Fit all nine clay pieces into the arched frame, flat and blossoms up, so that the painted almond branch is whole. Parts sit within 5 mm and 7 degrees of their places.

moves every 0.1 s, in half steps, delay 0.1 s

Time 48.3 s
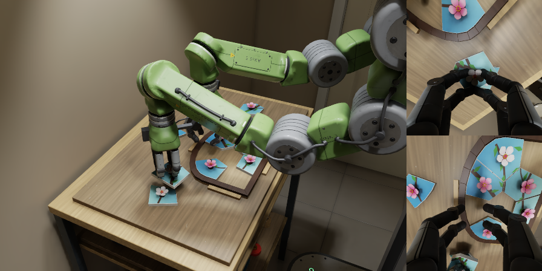C537 R496663462501600500596499471032t518476647i518524646m482524647r482476647e573612468 L475662426499600500528500404014t518516645i518486645m482495642r482506641e542621398

R433498551500430504500 L616502515501484497500
R434498549502430504500 L616502515501484497500
R438496547502434504500 L609500514499486498500
R444498542499442503500 L597502512499486498500
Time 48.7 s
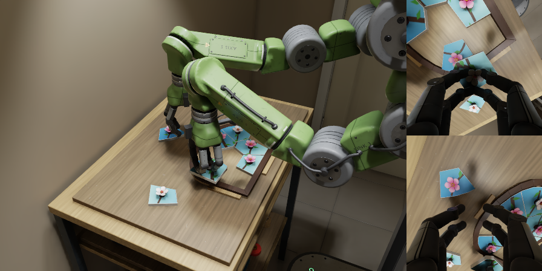C537 R482663472501600500598499522032t518476647i518524646m482524647r482476647e560604472 L499662429499600500539501408014t518516645i518486645m482495642r482506641e560625393

R459504531499456503500 L576508510499490498500
R473512523501470502500e472470510 L553516507498494496500
R488520512501484502500e485484505 L528522503
R497520503 L512524501501498497500
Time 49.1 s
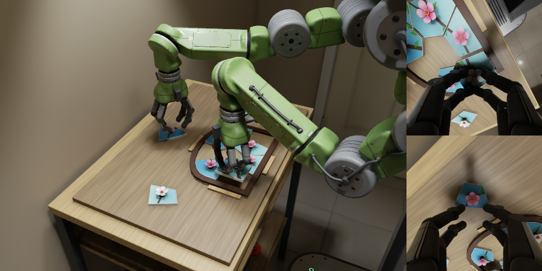C537 R473664479501600500587499549032t518476647i518524646m482524647r482476647e551595475 L513664431500600499545500411014t518516645i518486645m482495642r482506641e571628388

R500518500 L503518501
R500510500 L503512501
R504506500
hold
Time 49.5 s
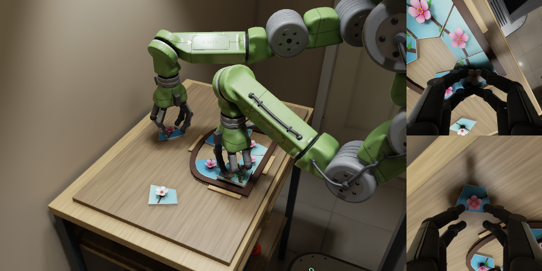C537 R473668479500600500587500550032t518476647i518524646m482524647r482476647e549595475 L514668431501600500545500411014t518516645i518486645m482495642r482506641e572630387

hold
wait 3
L500500500
L499500498
hold
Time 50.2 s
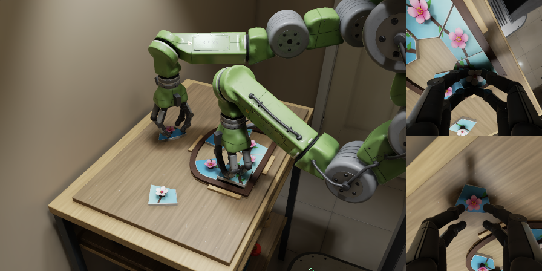C537 R473668479500600500587500550032t518476647i518524646m482524647r482476647e550595475 L514668431501600500545500411014t518516645i518486645m482495642r482506641e572631387

hold
hold
R502500499500498500500 L503500501498500501500
R504504498 L501502502496502502500
R504508498 L501504502496502502500
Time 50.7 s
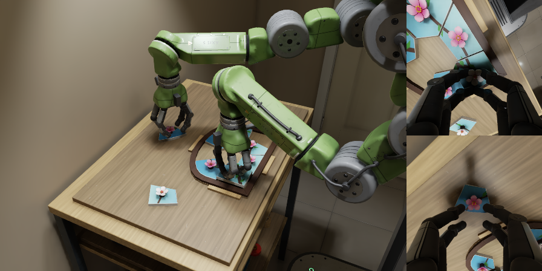C537 R473668479500600500586500550032t518476647i518524646m482524647r482476647e550595475 L513668431500600500545499411014t518516645i518486645m482495642r482506641e571631387

R504510500 L503504501
R503510501 L503504501
R503510501 L503506501e498498501
R503510501 L504508498t500483493i500521491e500498500
